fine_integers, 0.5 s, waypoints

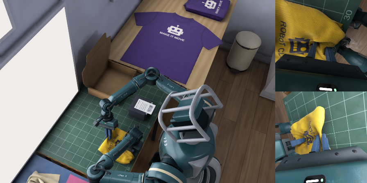R 450 22 61, -27 36 -90, 96 3 -27, 8. L 318 15 16, 14 -1 -99, -99 -4 -14, 28. Base. Camera 12 729 1579, 23 -56 -79, -89 -45 6
45010,2186,6085,-19162,-18791,-851,759,31762,1528,1554,-21960,21113,-1729,2816,0,0,0

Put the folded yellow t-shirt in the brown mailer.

45049,2192,6075,-19162,-18783,-851,760,32533,1650,1398,-21834,20827,-2131,1411,-12,0,0
